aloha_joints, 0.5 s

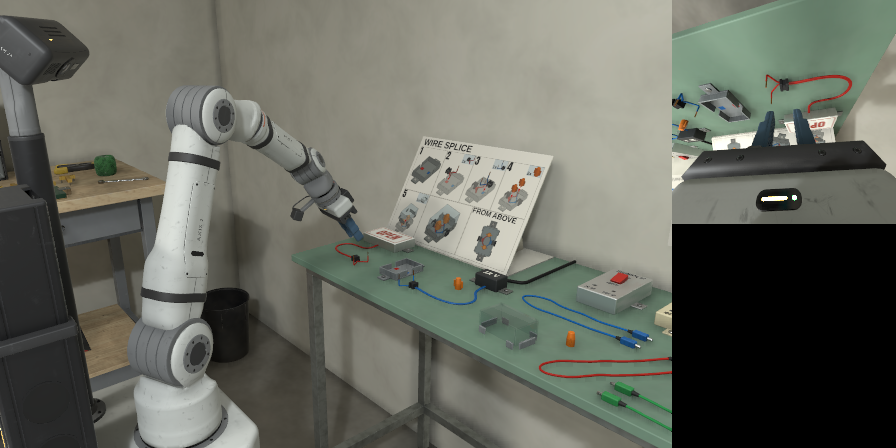R joints -25 14 106 -32 34 55, 612 180 76, 54 -8 -84, 14 99 0, 26. Torso joints 292. Base. Camera -229 -873 534, 57 76 -31, 80 -60 -3
[-0.430, 0.252, 1.858, -0.554, 0.600, 0.968, 0.24, 0.292, 0.000, 0.000, 0.000]

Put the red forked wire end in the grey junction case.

[-0.428, 0.254, 1.864, -0.557, 0.587, 0.970, 0.24, 0.288, 0.000, 0.000, 0.001]
